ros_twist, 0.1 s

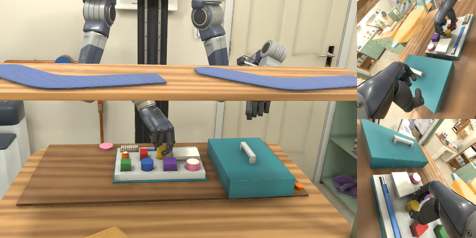R 494 9 67, 0 0 -100, 76 64 0, 22, tips 16 27 124, 23 64 125, 6 64 125, -10 43 56, -22 41 51. L 455 310 151, 0 0 -100, -82 58 0, 11, tips 18 -28 107, 17 -66 108, 6 -44 74, -10 -40 66, -21 -39 60. Base. Camera 1468 -67 541, -93 12 -35, 11 99 4

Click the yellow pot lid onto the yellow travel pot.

right_twist: {linear: {x: -0.008, y: -0.004, z: -0.037}, angular: {x: 0.00, y: 0.00, z: 0.00}}
right_gripper: {position: 0.007}
right_thumb: {thumb_x: -0.012, thumb_y: -0.110, thumb_z: 0.040}
right_index: {index_x: 0.008, index_y: 0.056, index_z: 0.016}
right_middle: {middle_x: -0.003, middle_y: 0.041, middle_z: 0.015}
right_ring: {ring_x: 0.000, ring_y: 0.000, ring_z: 0.000}
right_little: {little_x: 0.000, little_y: 0.000, little_z: 0.000}
left_twist: {linear: {x: 0.000, y: 0.000, z: 0.000}, angular: {x: 0.00, y: 0.00, z: 0.00}}
left_gripper: {position: 0.012}
left_thumb: {thumb_x: 0.000, thumb_y: 0.000, thumb_z: 0.000}
left_index: {index_x: 0.000, index_y: 0.000, index_z: 0.000}
left_middle: {middle_x: 0.000, middle_y: 0.000, middle_z: 0.000}
left_ring: {ring_x: 0.000, ring_y: 0.000, ring_z: 0.000}
left_little: {little_x: 0.000, little_y: 0.000, little_z: 0.000}
cmd_vel: {linear: {x: 0.000, y: 0.000}, angular: {z: 0.00}}
